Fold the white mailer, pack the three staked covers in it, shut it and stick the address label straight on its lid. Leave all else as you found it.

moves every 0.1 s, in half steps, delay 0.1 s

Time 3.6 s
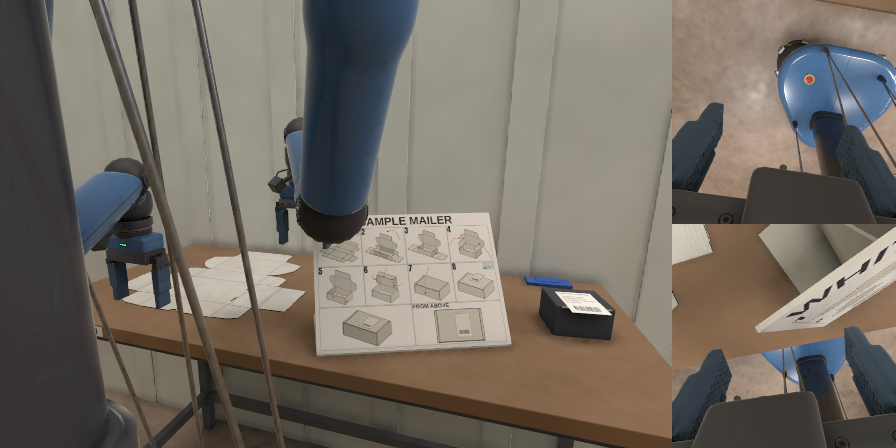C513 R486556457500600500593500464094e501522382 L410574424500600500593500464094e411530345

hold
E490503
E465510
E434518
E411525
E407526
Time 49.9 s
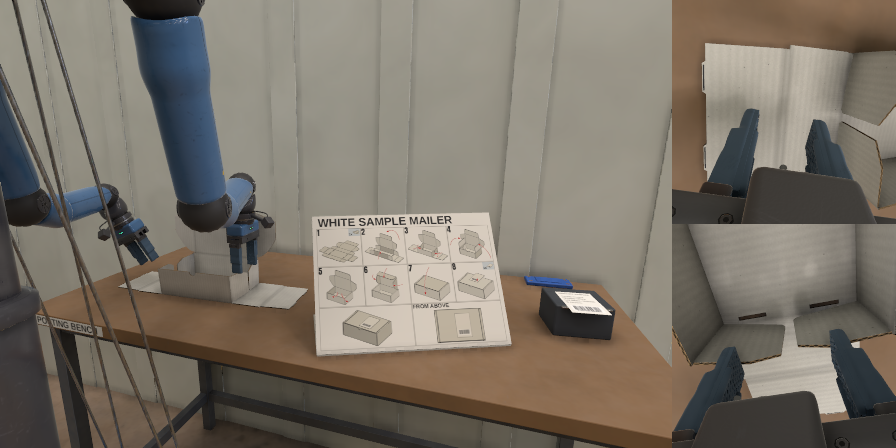C513 R438589514499600499530502595072e440531436 L359592543543590512586464463040e335532456

L539492491
L539500489
L543506489499502496500
L544508488496502493500
L539512489496502493500
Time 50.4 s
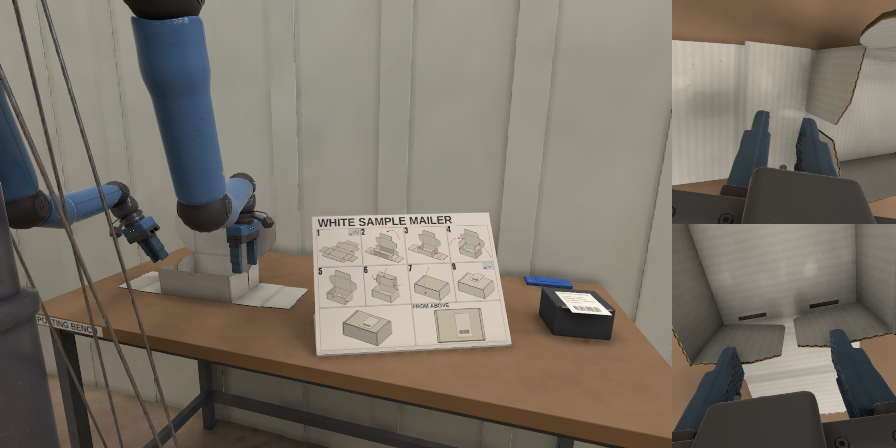C513 R438589514499600499530502595072e440531436 L369591540544589511585463463024e337533454

L535516490498502492500
L529520492498502492500
L521518493
L497498505501498504500
L474486510503496514500
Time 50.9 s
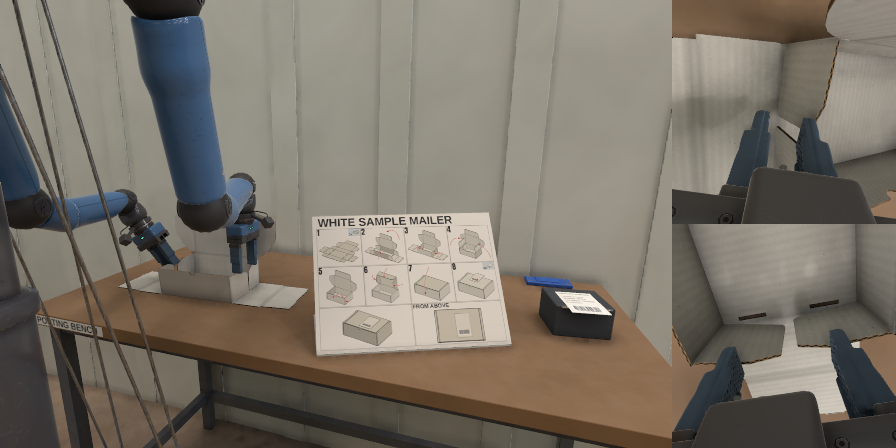C513 R438589514499600499530502595072e440531436 L377595537549587509582457462024e338533453

L468488513506496517500
L474496512506494519500
L477502509506494519500
L475508510507494521500
L461528511508490525500
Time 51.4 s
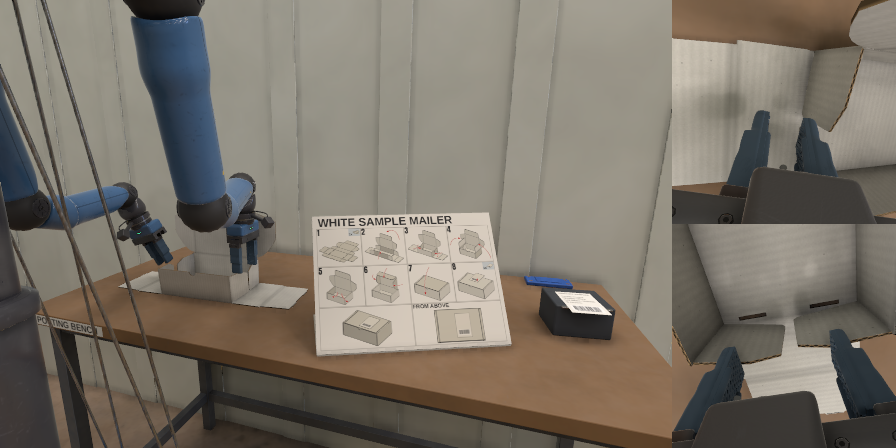C513 R438589514499600499530502595072e440531436 L370593539534593516590473465024e338533451

L452544513508488527500
L467532507504492520500
L489510505502496508500
hold
hold
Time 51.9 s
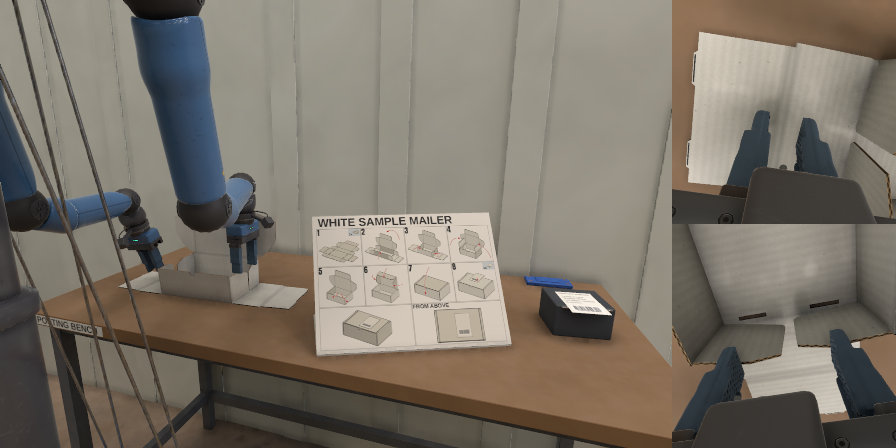C513 R438589514499600499530502595072e440531436 L362599541518596522595489470024e339534451

hold
hold
L500502502
L501502504
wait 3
L487504507500500502540
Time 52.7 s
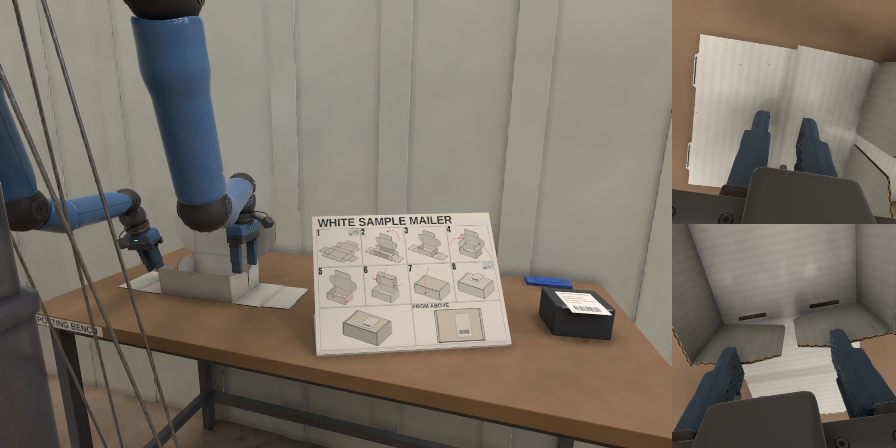C513 R438589514499600499530502595072e440531436 L362599542518596522595489470024e339533451

L474504512501500504540
L468504513501502506540
L468504513501502506540
L468504513501500506540
L470506513501500506540
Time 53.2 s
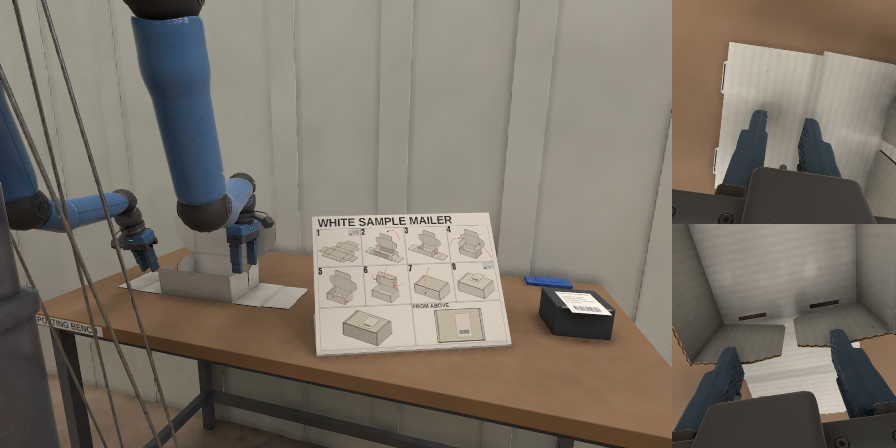C513 R438589514499600499530502595072e440531436 L356600544514596523595493469035e338533452

L483522508501500504530
L497536503500500502500
L502536500
L504528499
L508516498
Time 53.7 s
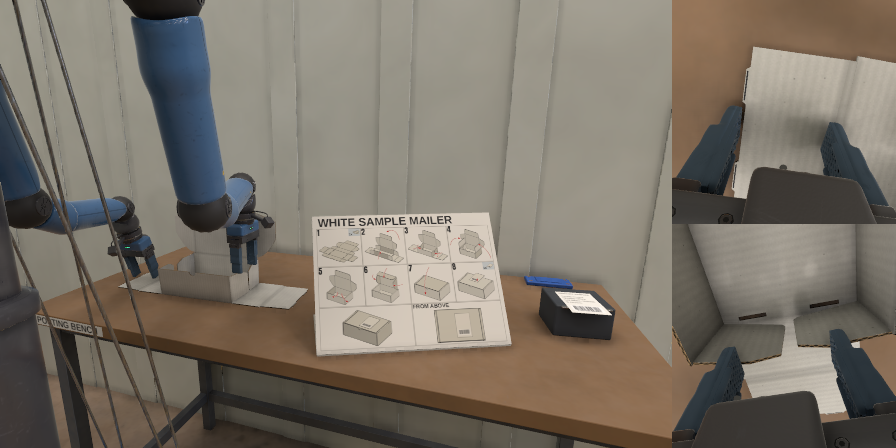C513 R438589514499600499530502595072e440531436 L352607546512597523595496469074e338533454

L514508497
L518508496
L517508494
hold
hold
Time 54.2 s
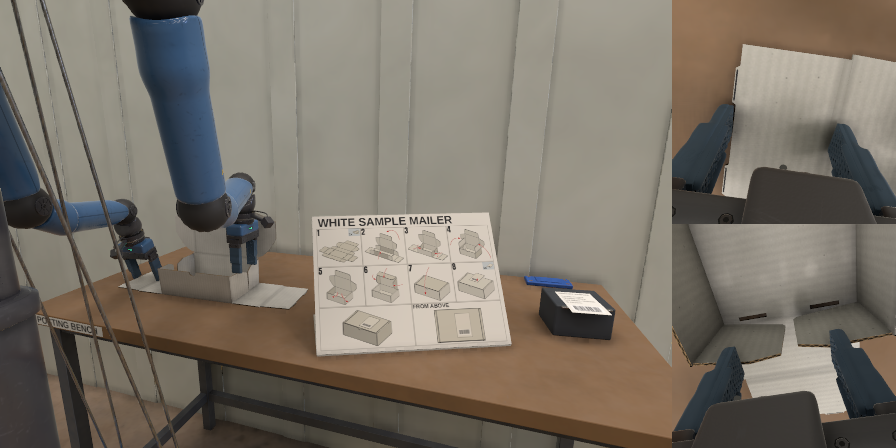C513 R438589514499600499530502595072e440531436 L354607545511596524595496469080e338533454

hold
L508506498500500500500
L508502498501498504500
L508500498502496510500
L508498498503496514500
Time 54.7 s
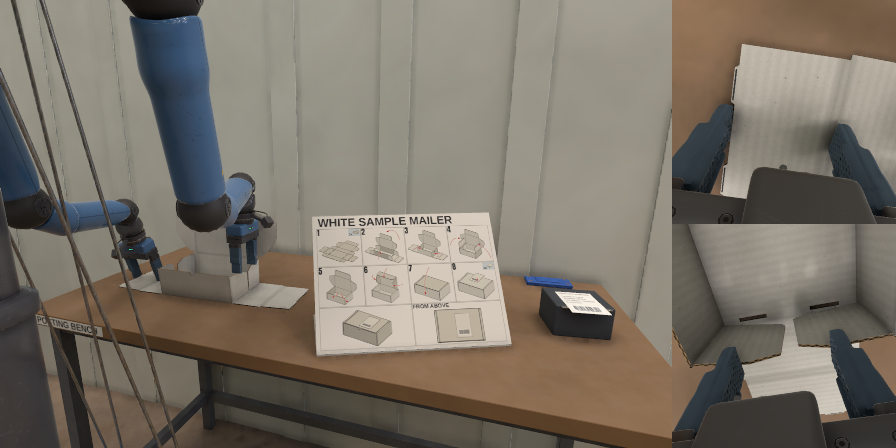C513 R438589514499600499530502595072e440531436 L354607545507597525595501470081e339533453

L508496500506494517500
L508494500506492519500
L508494500507492521500
L511494502507492521500
L508496500
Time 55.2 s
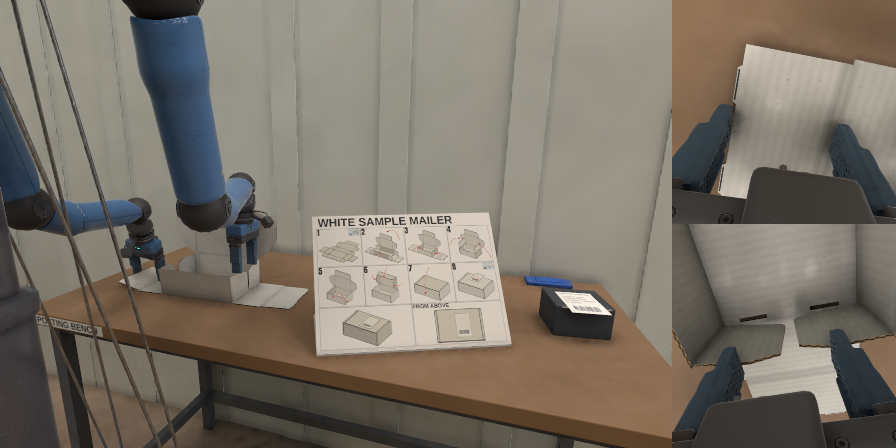C513 R438589514499600499530501595072e440531436 L355605545489595530595519475081e340533452

hold
L504502501500498500500
hold
hold
L510488498495502485500
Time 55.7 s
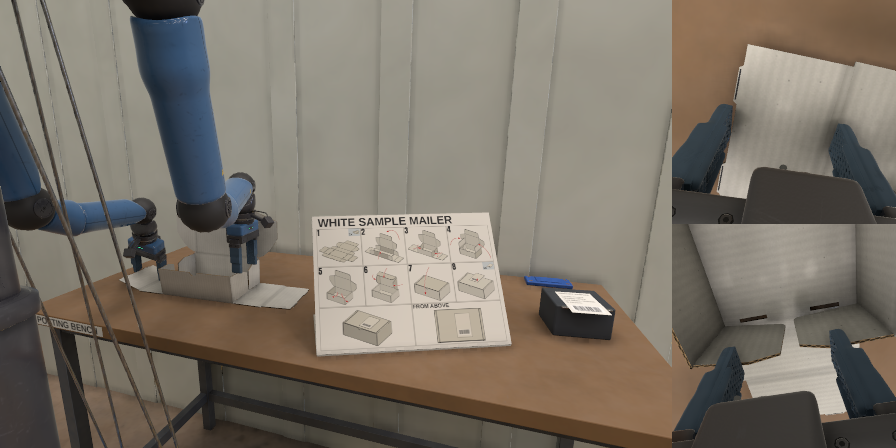C513 R438589514499600499530501595072e440531436 L355604545486594531594523476081e341533452

L515474495490506472500
L519466492488508466500
L521464491488510466500
L523464491488510466500
L526466490490510463500
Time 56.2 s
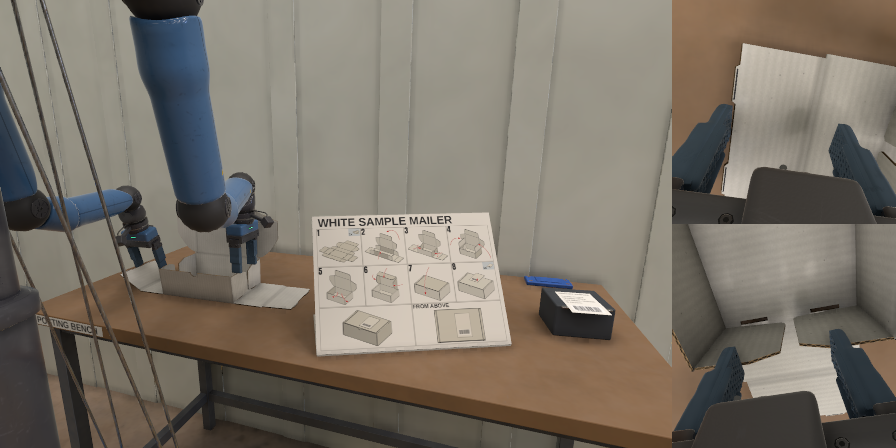C513 R438589514500600499530501595072e440531436 L358597544512597523595496469081e339533451

L532470489490510463500
L536472488488508466500
L542478487490508472500
L548482485493506479500
L551492483494504483500
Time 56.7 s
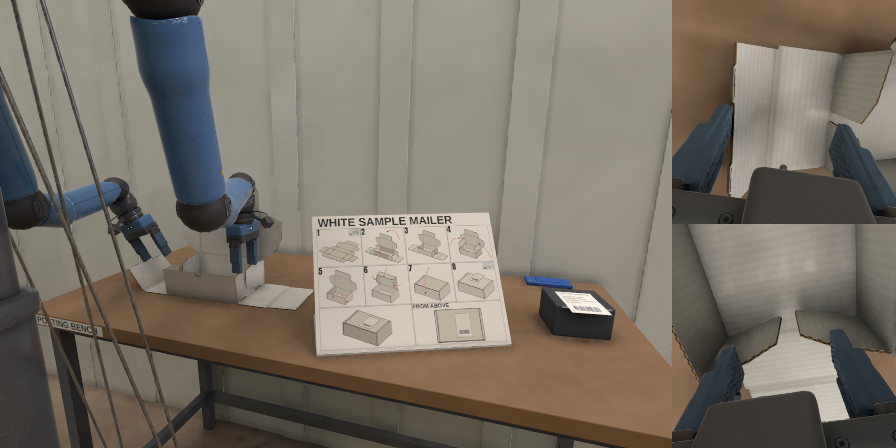C513 R438589514500600499530501595072e440531436 L365588541539591514587468463081e337533453

L553502480493504487500
L555512480493504487500
L555522480493504487500
L551534481493502487500
L543546482493502487500
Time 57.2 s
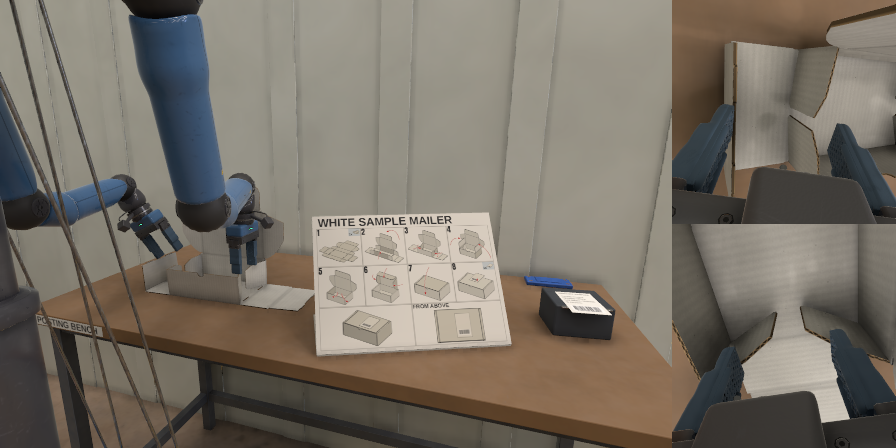C513 R438589514499600499530501595072e440531436 L377585537546588511584461462078e338533453

L534554486
L519556492492502493486
L492510512500500498500
L463494516503498505464
L447494520505496515500
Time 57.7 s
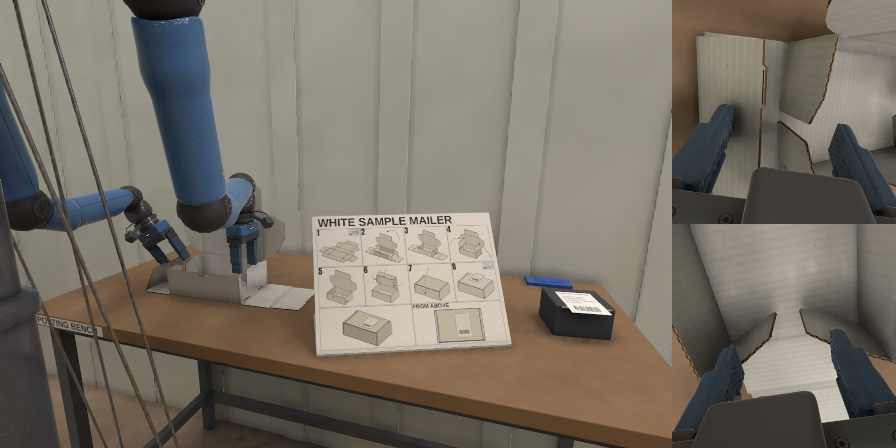C513 R438589515500600499530501595072e440531435 L379591536548587510583459462070e339533452

L443504521507494523460
L447514522508492529472
L451524521509490531482
L456532516508488529500
L465538508507488523500
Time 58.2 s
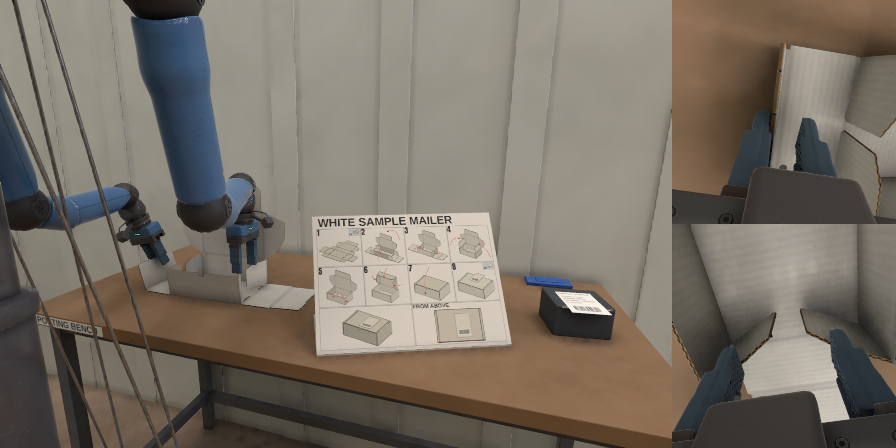C513 R438589514499600499530501595072e440531435 L365596541524595519593483467024e339533451

L480526502503494514500
hold
hold
hold
L512500499
L524502499
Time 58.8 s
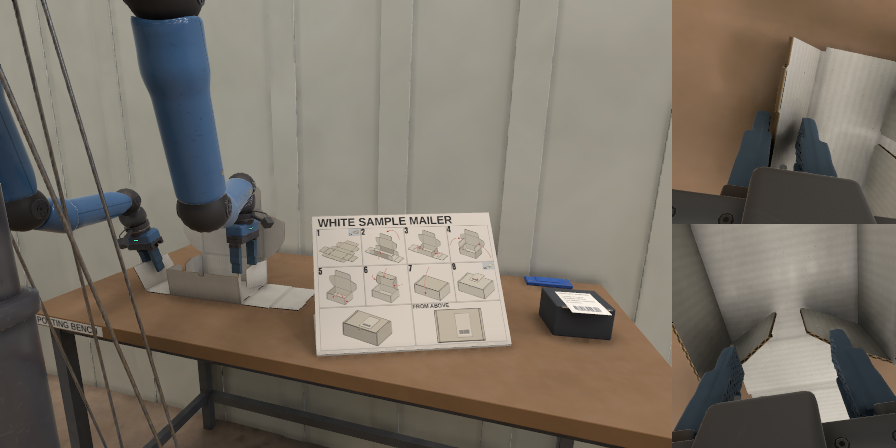C513 R438589514499600499530501595072e440531435 L362599542518596521595489470024e339533451

L528502498
L526500496
L516500499
hold
hold
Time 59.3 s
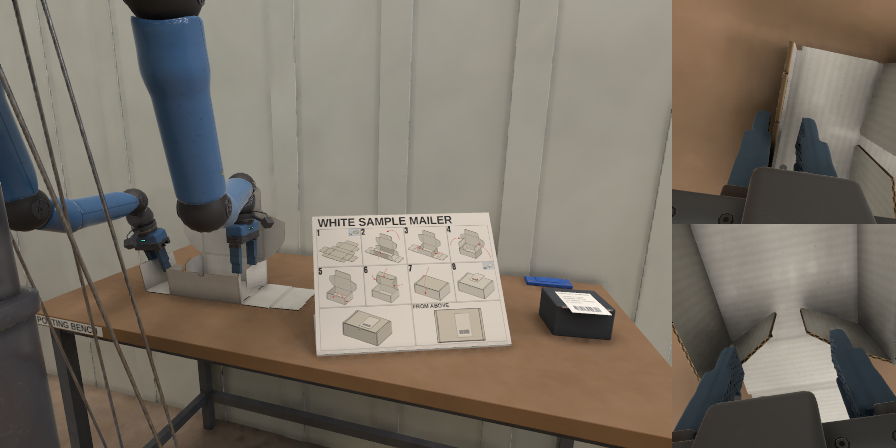C513 R438589514499600499530501595072e440531436 L368599541517596521595490470024e340533451

L502502502500500500476
hold
hold
hold
hold
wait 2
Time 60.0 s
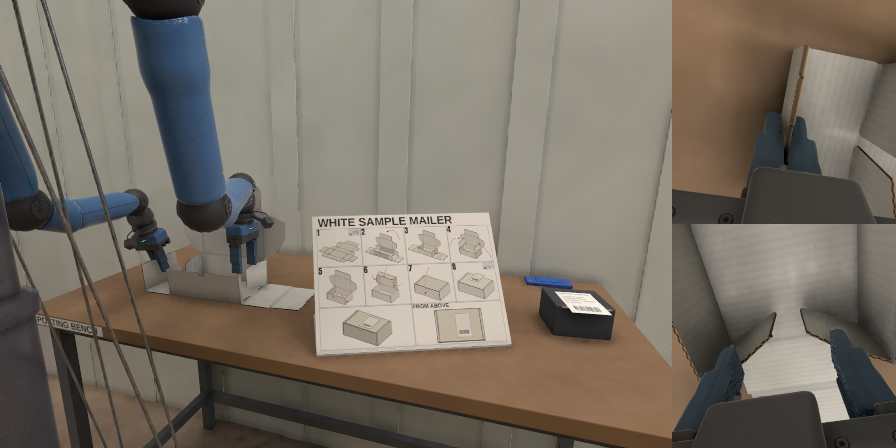C513 R438589514499600499530501595072e440531436 L368599541518596522595489470007e340533451

hold
L498500500
L490500502
L483502506
L477502507
L473500508
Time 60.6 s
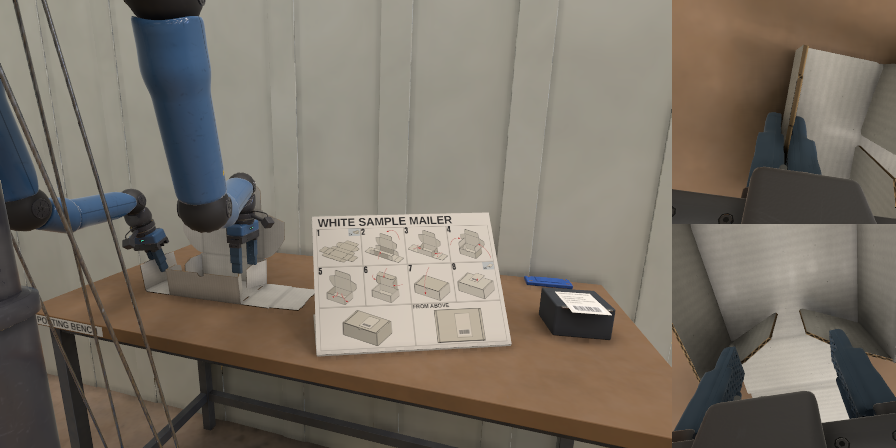C513 R438589514499600499530501595072e440531435 L367599541519596521595488470007e339533451

L473502508
L474502510
L481502508
hold
hold
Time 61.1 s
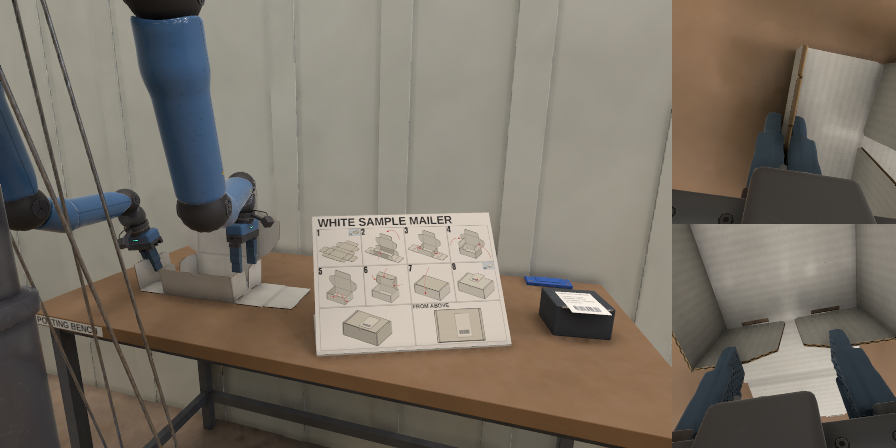C513 R438589515499600499530501596072e440531435 L362599542519596521595488470007e338533452

hold
hold
R508516498496500501492 L500500502
R514516497492502502485 L506500501
R512518499
L502500502
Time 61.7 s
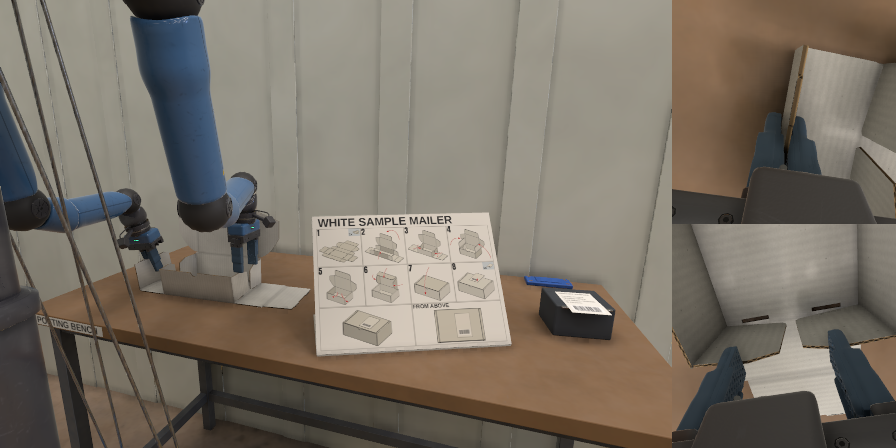C513 R439590514498600497530504595056e440531437 L363599542518596521595489470007e339533451

R504512501 L502484502
L506468499500500502500
L512460497502500508500
L520458496505502513500
L529458494506502519500
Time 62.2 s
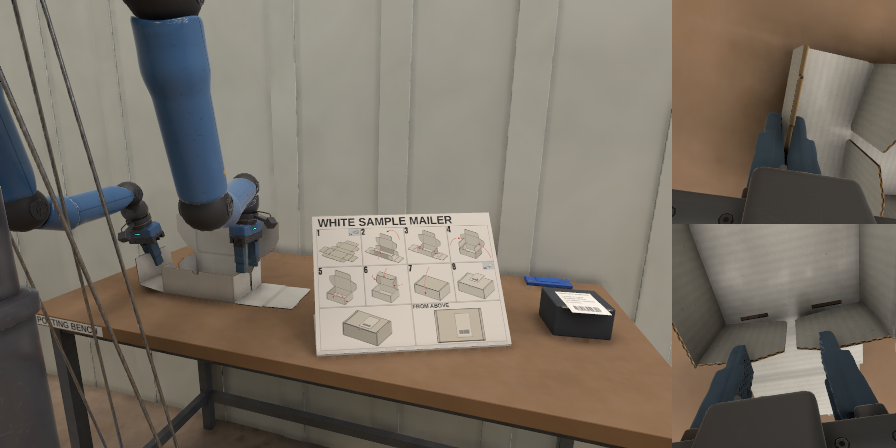C513 R440590514499600496530504595056e440530437 L364593541515596522595492471006e339534450

L539460491507502523500
L545462490507502521500
L549466489506502519500
L553474488506502517500
L545482490505502513500
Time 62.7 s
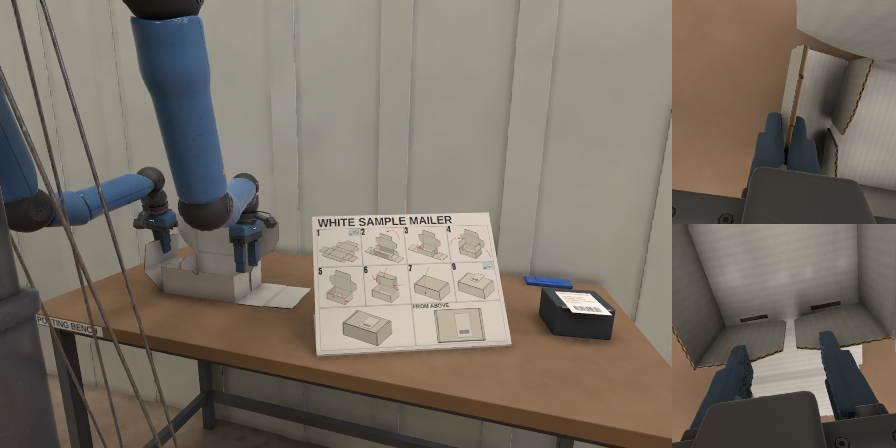C513 R440590514498600497530504595056e440530437 L374582538492595529594517471006e344533450

L504504501499502494500
L460526515493502477500
L439544522491502467500
L445550520491500467514
L468534513493500479500
